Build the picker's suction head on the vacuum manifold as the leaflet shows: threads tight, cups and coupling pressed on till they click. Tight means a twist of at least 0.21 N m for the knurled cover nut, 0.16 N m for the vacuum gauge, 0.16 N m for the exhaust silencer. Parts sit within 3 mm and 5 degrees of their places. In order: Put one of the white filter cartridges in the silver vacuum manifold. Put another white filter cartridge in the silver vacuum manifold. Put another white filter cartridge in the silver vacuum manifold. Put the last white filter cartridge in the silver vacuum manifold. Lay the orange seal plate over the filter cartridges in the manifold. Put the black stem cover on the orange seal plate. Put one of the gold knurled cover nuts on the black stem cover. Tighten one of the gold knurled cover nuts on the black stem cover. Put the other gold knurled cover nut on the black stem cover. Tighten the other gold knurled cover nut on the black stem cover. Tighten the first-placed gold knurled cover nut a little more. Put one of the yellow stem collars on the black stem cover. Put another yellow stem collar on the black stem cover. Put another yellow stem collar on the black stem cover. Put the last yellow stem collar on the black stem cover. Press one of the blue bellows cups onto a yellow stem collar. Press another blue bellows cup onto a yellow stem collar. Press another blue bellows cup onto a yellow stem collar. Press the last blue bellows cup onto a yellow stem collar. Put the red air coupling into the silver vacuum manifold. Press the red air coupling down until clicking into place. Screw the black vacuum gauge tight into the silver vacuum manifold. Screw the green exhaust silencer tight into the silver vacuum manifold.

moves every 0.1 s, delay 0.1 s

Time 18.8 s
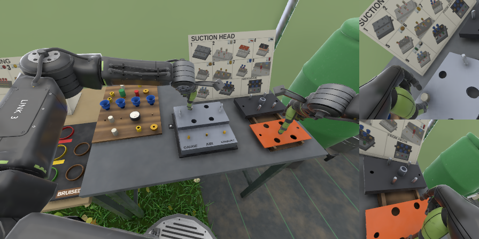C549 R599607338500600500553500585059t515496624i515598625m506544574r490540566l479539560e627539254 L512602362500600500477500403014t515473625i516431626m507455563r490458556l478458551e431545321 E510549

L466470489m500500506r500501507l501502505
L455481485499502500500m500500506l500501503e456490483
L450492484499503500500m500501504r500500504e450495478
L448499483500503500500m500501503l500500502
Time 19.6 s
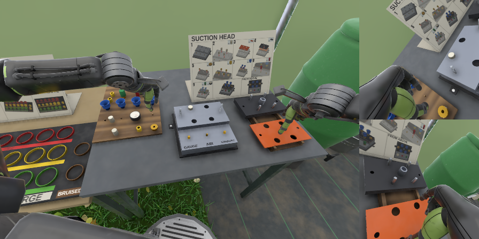C549 R599607338500600500553500585059t515496624i515598625m506544574r490540566l479539560e627540254 L474594350500600500470500405016t515475625i515431626m506457574r490459566l479461558e395542303 E510549

L450512483500503500500l500500501
L450514484499503500500
L453514484
L456514485500501500500
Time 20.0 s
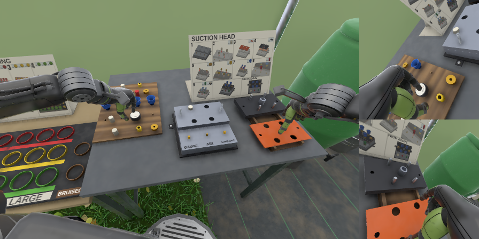C549 R599607338500600500553500585059t515496624i515598625m506544574r490540566l479539560e628540254 L452600343500600500466500406016t515475625i515431626m506457574r490460566l478461559e378548283 E510549

L463512488500501500500
L472509490
L482505494
L493502497
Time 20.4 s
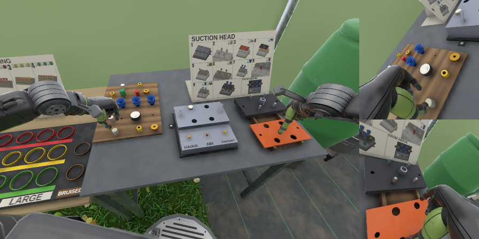C549 R599607338500600500553500585059t515496624i515598625m506544574r490540566l479539560e628540254 L437605339500600500465500406016t515475625i515431626m506457574r490460566l479461559e371552266 E510549

hold
hold
hold
L500509500
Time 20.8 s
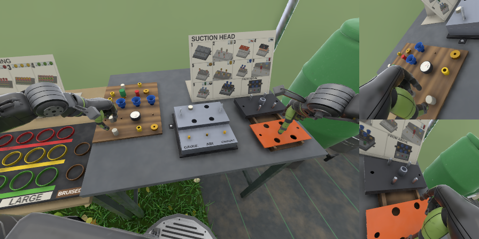C549 R599607338500600500553500585059t515496624i515598625m506544574r490540566l479539560e628540254 L436606338500600500465500406016t515475625i515431626m506457574r490460566l479461559e370552264 E510549

L499519501
L499521500500501500500
L500517499
L500513499
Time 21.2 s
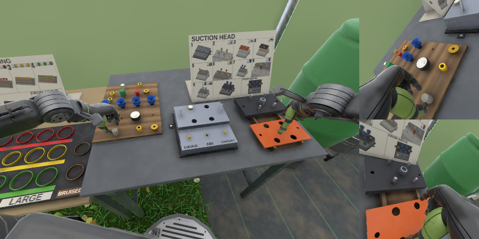C549 R599607338500600500553500585059t515496624i515598625m506544574r490540566l479539560e628540254 L435613339500600500464500407016t515475625i515431626m506457574r490460566l479461559e371552265 E510549

L500509499
hold
L500500499
hold
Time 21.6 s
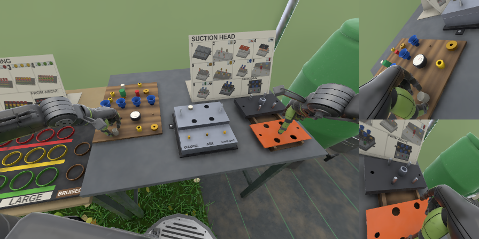C549 R599607338500600500553500585059t515496624i515598625m506544574r490540566l479539560e628540254 L435617339500600500464500407016t515475625i515431626m506457574r490460566l479461559e371553265 E510549

Lt500494500i500505500
hold
Lt500494500i500506500
Lt500495500i500506500
Lt500498500i500506500
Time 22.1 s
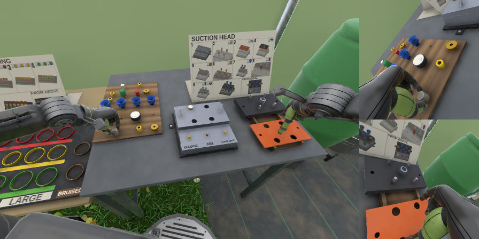C549 R599607338500600500553500585059t515496624i515598625m506544574r490540566l479539560e628540254 L435617339500600500464500407008t515469625i515436626m506457574r490460566l479461559e371553265 E510549

Lt501495498i501506498
Lt502488496i502511496m500500497r500500497l500500498
Lt502482494i502515494l501500497
L501494499i502514495m500500497r500500497
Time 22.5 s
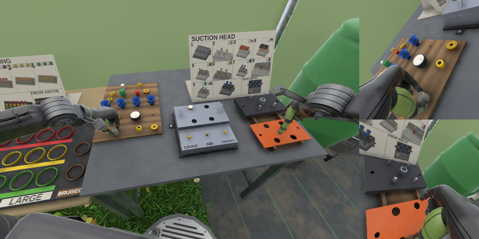C549 R599607338500600500553500585059t515496624i515598625m506544574r490540566l479539560e628540254 L435617339500600500464500407006t515468624i516439625m506456573r490459564l478461558e371553265 E510549

L503485499i502515495m500500497r500500497l501499498
L510477500m500500497r500500497l501500498
L521472501m500500497r500500497l500500498
L532471502
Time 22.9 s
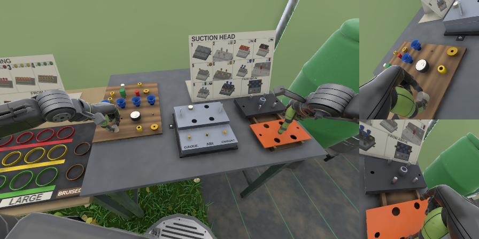C549 R599607338500600500553500585059t515496624i515598625m506544574r490540566l479539560e628540254 L439610339500600500465500406006t515468624i515439625m506456569r490460561l479460555e371552266 E510549

Re500500500 L541475503m500500497r500500497l500500498e515489537
L547479503e520486544
L549482503m500500497r500499498l500499498e527486547
L549486503e530486545
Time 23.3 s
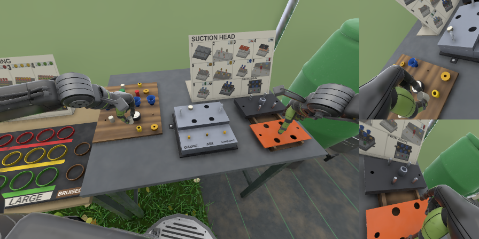C549 R599607338500600500553500585059t515496624i515598625m506544574r490540566l479539560e628540254 L457600340500600500464500407006t515468624i515439625m506456566r491460558l479460553e377548281 E510549

L550488503m500500497r499499499l500499499
L550490502
L550493503
L551495503m500499499r500499499l500499499
